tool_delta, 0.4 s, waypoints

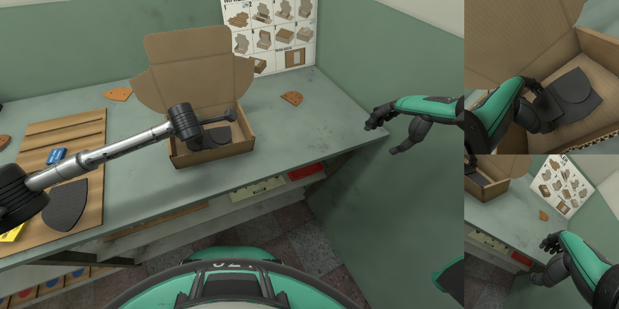R 359 328 266, 0 100 0, -30 0 95, 60, tips 15 9 124, 21 85 126, 4 84 125, -13 85 122, -27 87 109. L -111 456 358, 0 100 1, 29 1 -96, 70, tips 15 -3 124, 24 -90 125, 7 -86 125, -10 -43 56, -22 -42 51. Base. Head 0 50. Camera 478, 0 83 55, 100 0 0

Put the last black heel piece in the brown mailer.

R500500500500500500501t500501500i500500500m500501500r500501500l500500500 L500500501500500500515t500508500i500491500m500487500r500502503l500501503 B500500500 E500500
